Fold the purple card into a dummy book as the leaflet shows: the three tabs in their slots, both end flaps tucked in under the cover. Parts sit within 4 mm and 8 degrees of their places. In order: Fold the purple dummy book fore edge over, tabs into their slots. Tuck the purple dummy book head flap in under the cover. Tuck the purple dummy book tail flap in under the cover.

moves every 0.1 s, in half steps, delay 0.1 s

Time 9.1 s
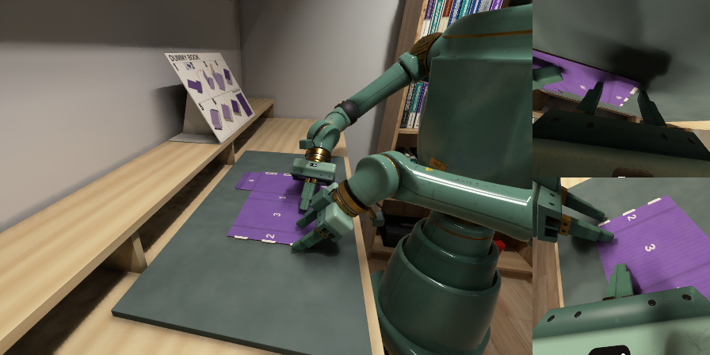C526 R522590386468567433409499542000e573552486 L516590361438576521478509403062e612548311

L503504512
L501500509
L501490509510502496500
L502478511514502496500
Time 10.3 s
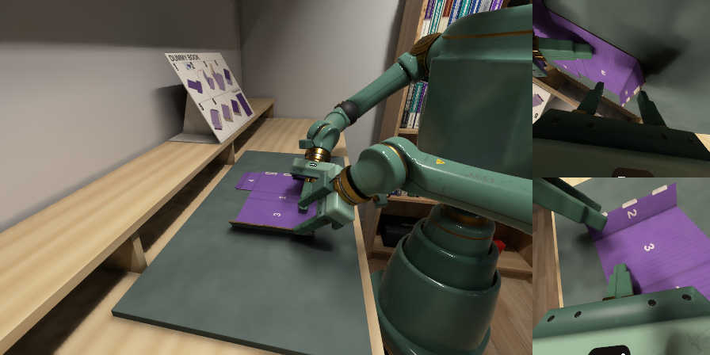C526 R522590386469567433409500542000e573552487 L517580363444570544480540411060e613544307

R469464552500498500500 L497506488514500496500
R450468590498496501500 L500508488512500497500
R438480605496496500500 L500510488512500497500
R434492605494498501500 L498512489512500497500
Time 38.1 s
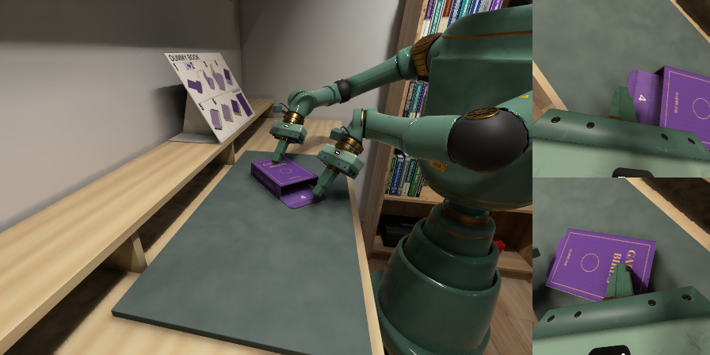C526 R506579441459576449422499562000e577537522 L532583394443576469452500588000e581531342

L490536495
L493522504
L495510510
L495504510
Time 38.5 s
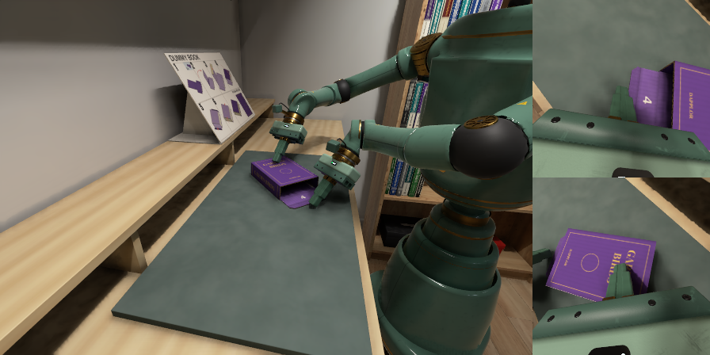C526 R506579441459576449422499562000e577537522 L530590393442576470454500589000e583534342

L495500508
L496494505
L496490505
L495486508
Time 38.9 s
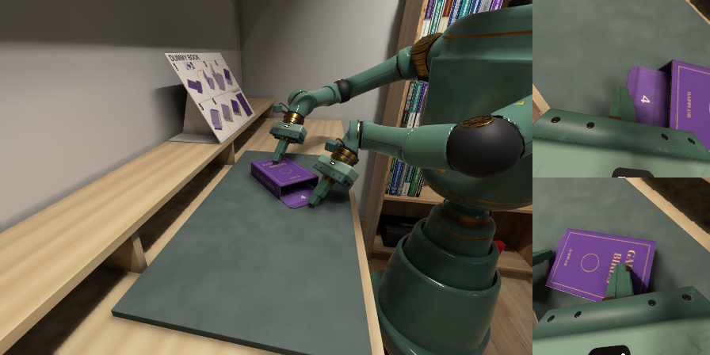C526 R506579441459576449422499562000e577537522 L529590394443576470454501589000e582534343

L495486510
L492488514
L490490518
L490494518
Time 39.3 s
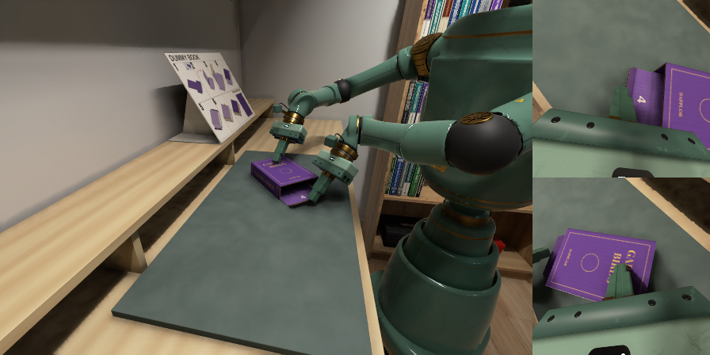C526 R506579441459576450422499563000e577537522 L529587395443576470454501589000e582533344

L490502518
L489504516
L491506515
L493506511
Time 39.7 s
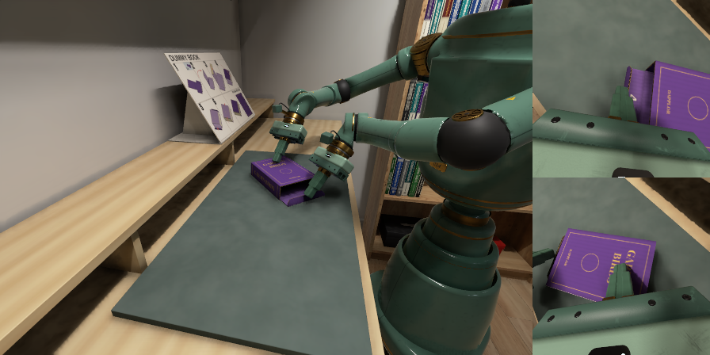C526 R506579441459576449422499563000e577537522 L527587399442576470454500589000e581533347

L498496501
L505484492
L508484483
L510492478
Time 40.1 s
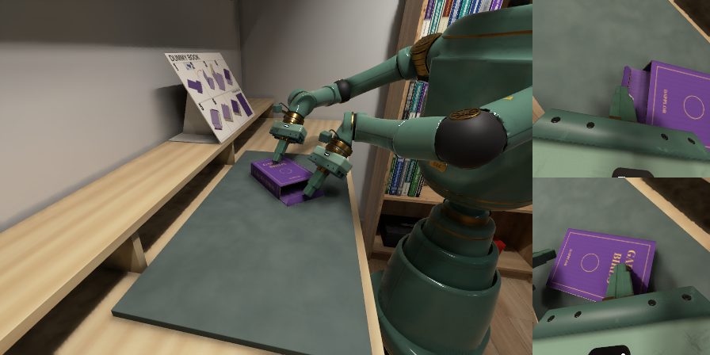C526 R506579441459576449422499562000e577537522 L527586399442576470454500589000e581532348

L509508480
L504520488
L499526498
L496526505
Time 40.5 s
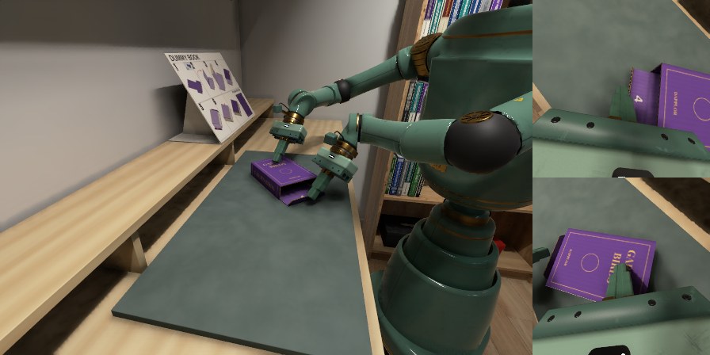C526 R506579441459576449422499562000e577537522 L529587396442576470454500589000e582533343

L495518510
L494508513
L493504511
L494502509
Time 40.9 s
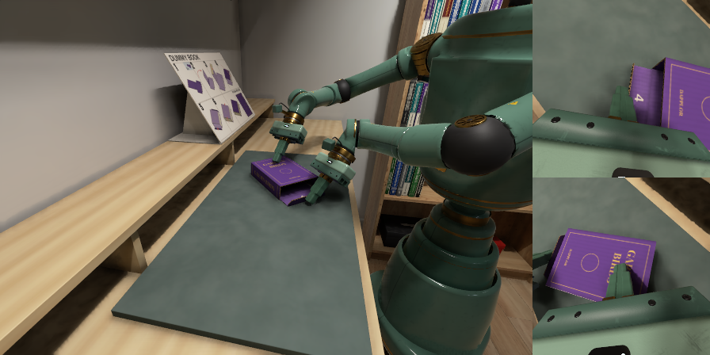C526 R506579441459576449422499563000e577537522 L528590397442576470454500589000e582534346

L494494506
L494482506
L492474510507500503500
L491474515513500506500
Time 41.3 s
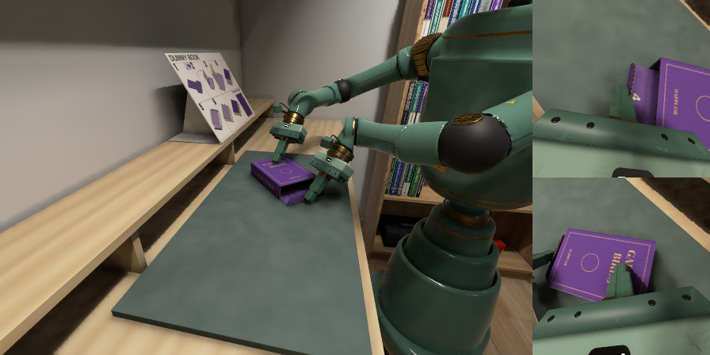C526 R506579441459576449422499563000e577537522 L527588398443576470454500589000e581533346

L488478519514502508500
L490482518515502509500
L498496501518500510500
L508510483517500508500
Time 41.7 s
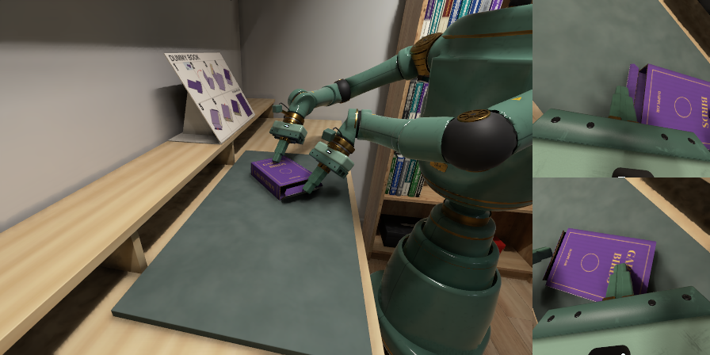C526 R506579441459576449422499563000e577537522 L526584401438576479455488588000e582533343

L511520479511502507500
L508524483507502503500
L502520492502500499500
L498516501497500499500
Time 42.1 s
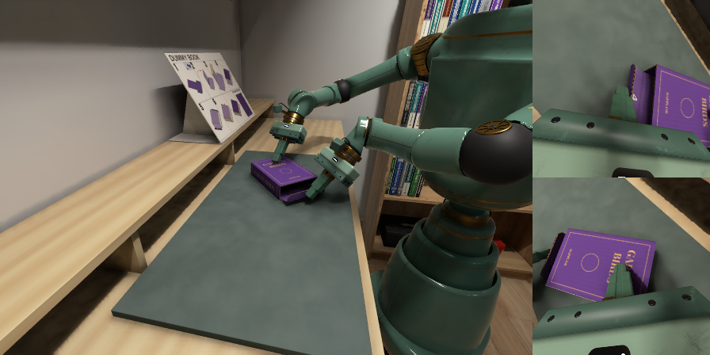C526 R506579441459576449422499562000e577537522 L528587397435575485456480587000e584535337

L498510501497500499500
hold
L498500501
hold
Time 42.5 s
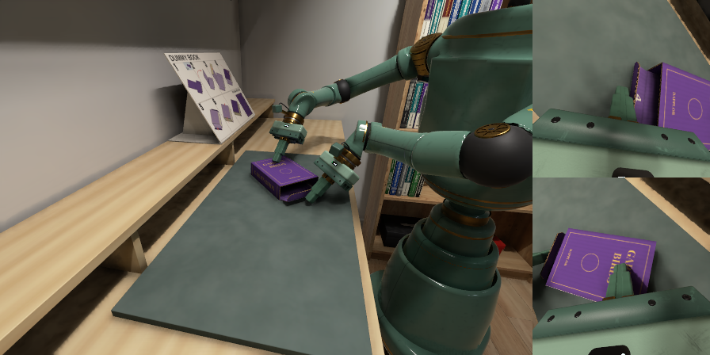C526 R506579441459576449422499562000e577537522 L528590397436575484455481587000e585536338

hold
L498500504504500502500
L495498508510500505500
L494492509517500508500e504496483
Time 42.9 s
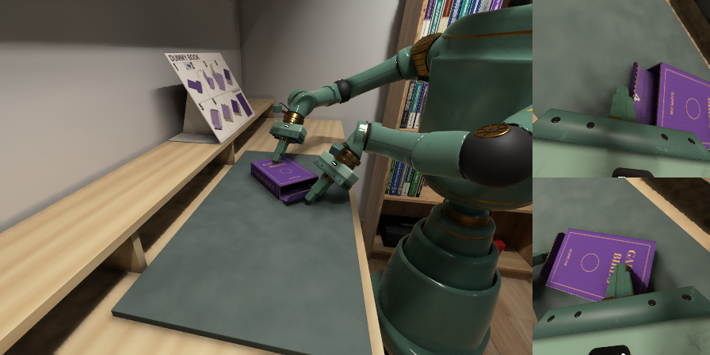C526 R506579441459576449422499562000e577537522 L528589398435574485456478587000e585536338

L492486510521500511500
L491484513514500508500
L491486515
L491498515
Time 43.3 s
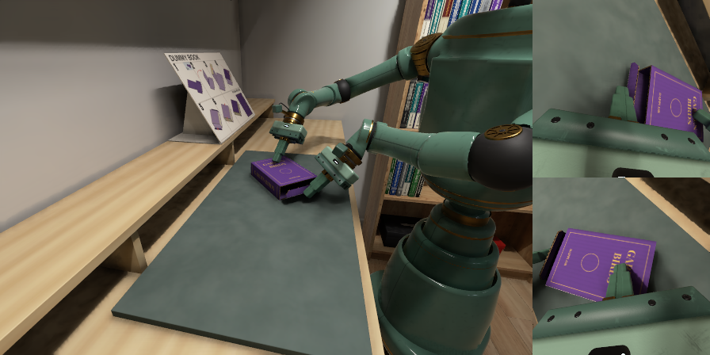C526 R506579441459576449422499563000e577537522 L526586400431572494457466584000e585535335

L491510513496500498500
L495514508486500492500
L497514507478500488500
L499508506474500485500
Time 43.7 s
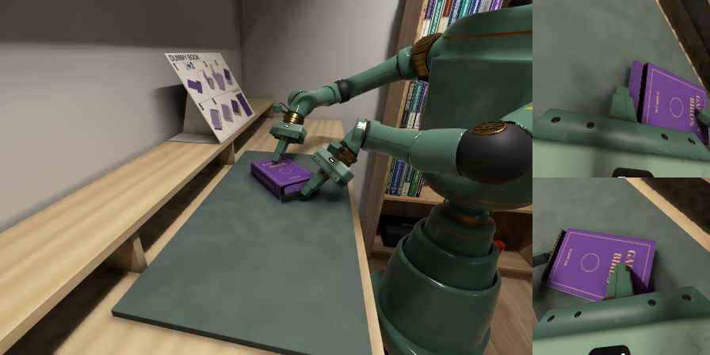C526 R506579441459576449422499563000e577537522 L525588402434574487456476586000e583535341

L498506504473500484500
L497502507474500485500
L496500509478500488500
L495500510486500492500
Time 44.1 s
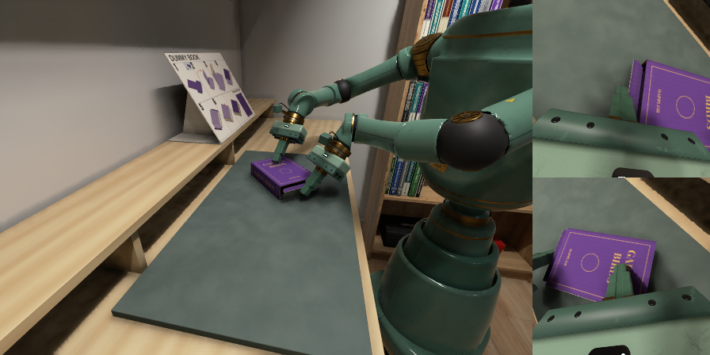C526 R506579441459576450422499563000e577537522 L525587402440576474454494589000e581533348

L495498510492500495500
L496492509
L497486507
L495484508
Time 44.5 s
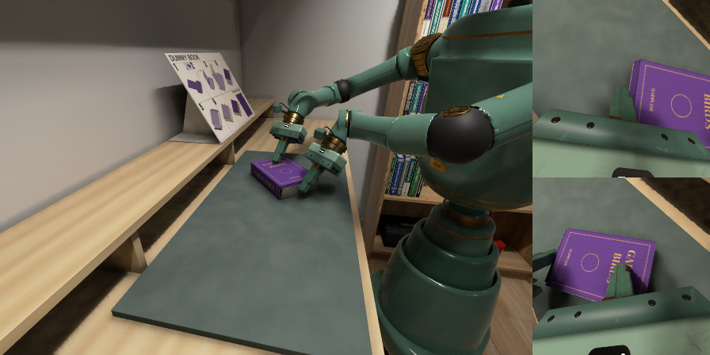C526 R506579441459576449422499563000e577537522 L524585404442576471454500589000e580532353

L494488509
L493492511
L491494513
L492498514
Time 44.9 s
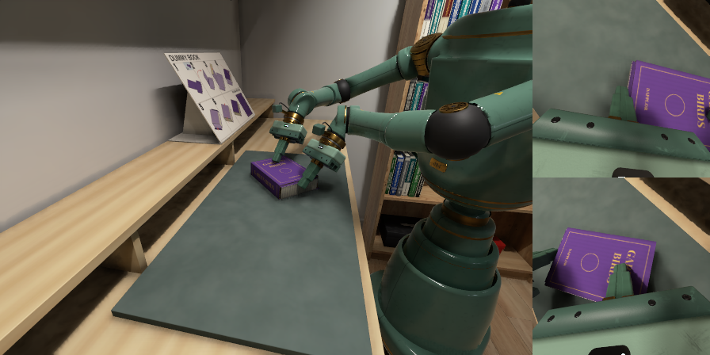C526 R506579441458576450422499563000e577537522 L523583405443576470454500589000e579531354

L493498516
L493498516
hold
L500496504
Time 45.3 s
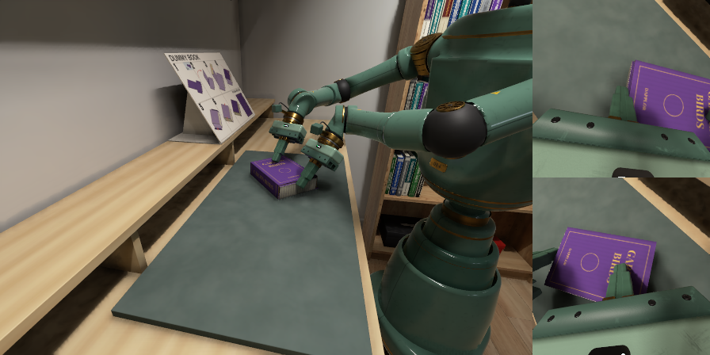C526 R506579442458576450422498563000e577537522 L522584406443576469454501589000e579531356

L507492496
L510474489
L511460484
L505474485
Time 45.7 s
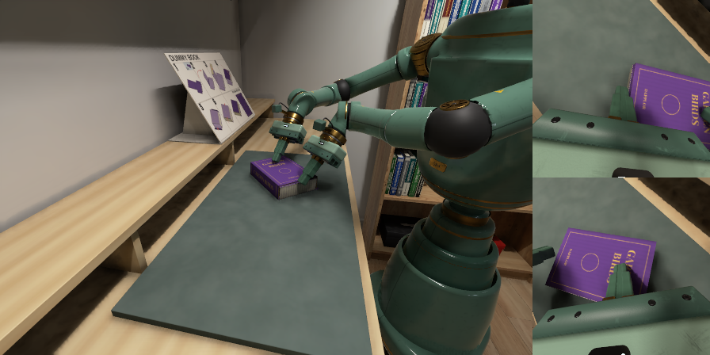C526 R506579442458576450422499563000e577537522 L524580405442576471454500589000e579530353

hold
L499500498
hold
hold
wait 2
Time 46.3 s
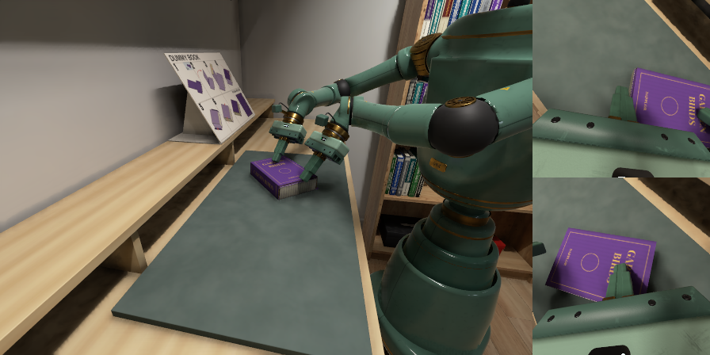C526 R506579442458576450422499563000e577537522 L524577404442576470454500589000e579528351

L502502499
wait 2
L499500498
hold
L497508499
L497522499500502500500
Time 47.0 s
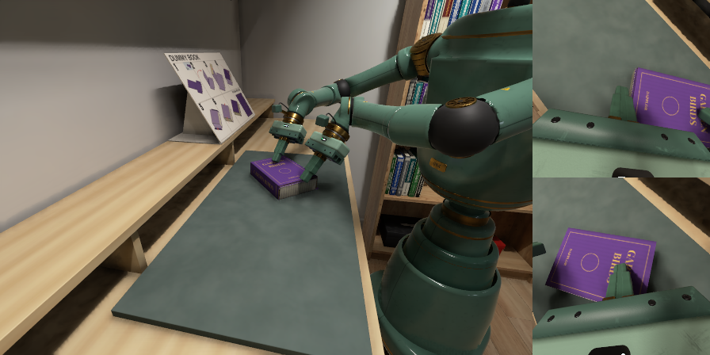C526 R506579442458576450422499563000e577537522 L525578403442576470454500589000e579529351

L495526503
L494522509
L492514514
L491506515
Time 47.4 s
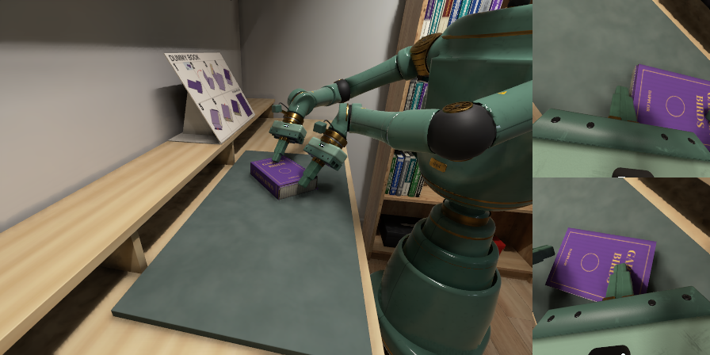C526 R506579442458576450422499563000e577537522 L523583405442576471455500589000e579531353

L491502513
L494502513
L492502514
L492502514
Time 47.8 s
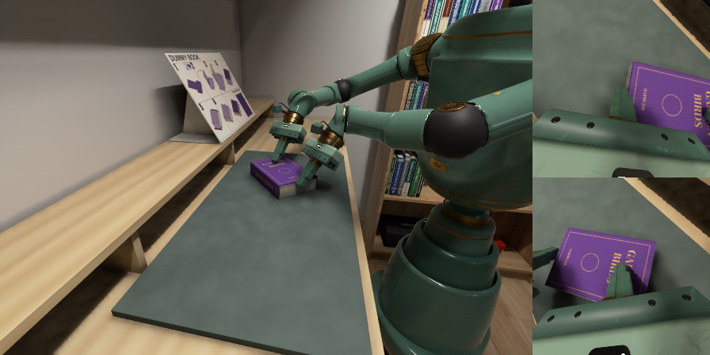C526 R506579442458576450422498563000e577537522 L522583407442576470455501589000e579531356

hold
hold
L498502504
L502500496
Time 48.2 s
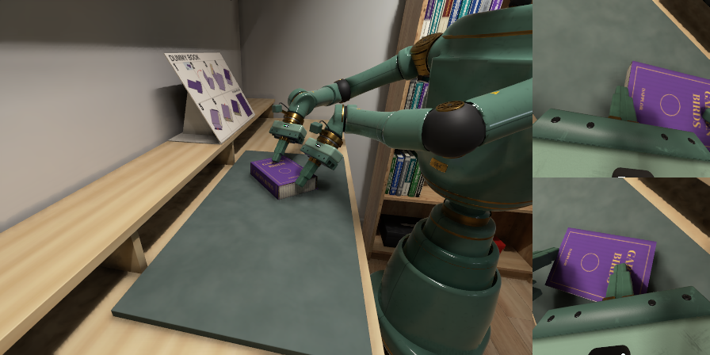C526 R506579442458576450422498563000e577537522 L522583407443576470454501589000e579531357

L507488489
L511468479e497480469
L510466482
L504482491
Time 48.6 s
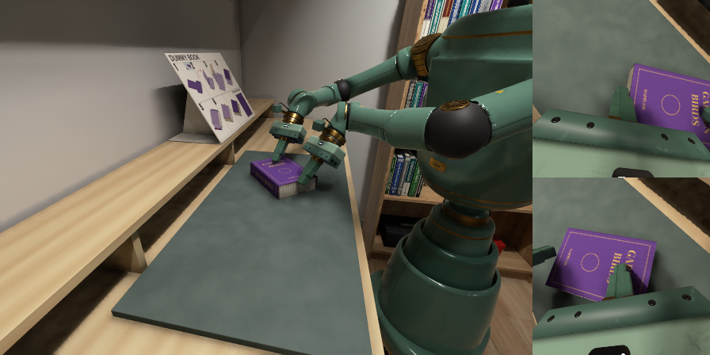C526 R506579442458576450422499563000e577537522 L524579404442576471455500589000e578528351

hold
hold
hold
R507500500 L504488502500500500510
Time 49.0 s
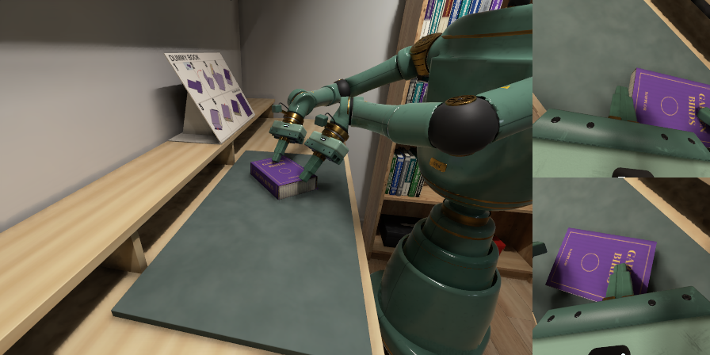C526 R506579442458576450422499563000e577537522 L524577404442576471455500589000e578528351

R510482505501500497519 L511476507500500500525
R513456513 L518460510
R517436520501500497531 L525450513500500500516
R520430525 L527448514
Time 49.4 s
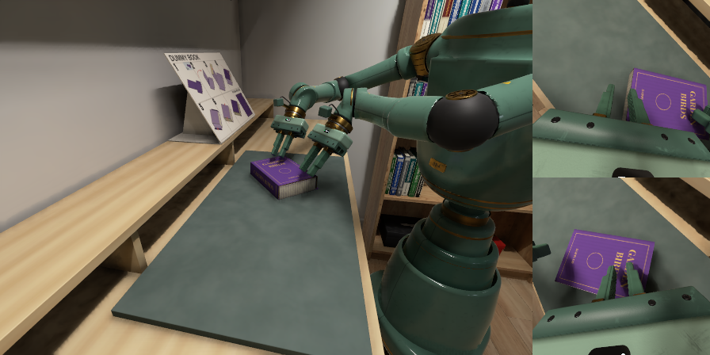C526 R508573444459576450422500563033e577534525 L527571405442576471455500589039e578526351

R521436527500500500510 L525450513499500498509
R518448524 L521458511
R514464519 L517470508
R508482509 L508484505
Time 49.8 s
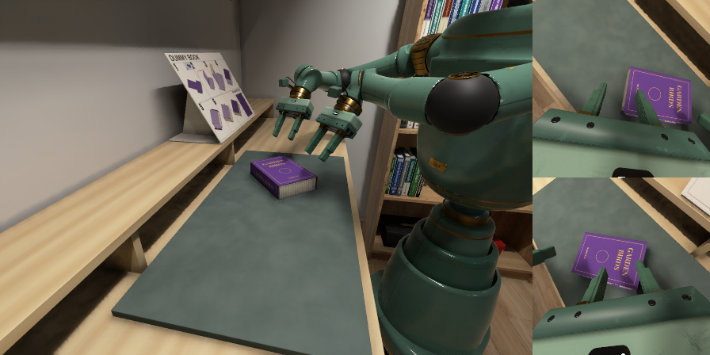C526 R512560449459576450422500563050e580528531 L532561408442576471456500590050e576519352

hold
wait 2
R502498499
hold
R502498499 L502498499
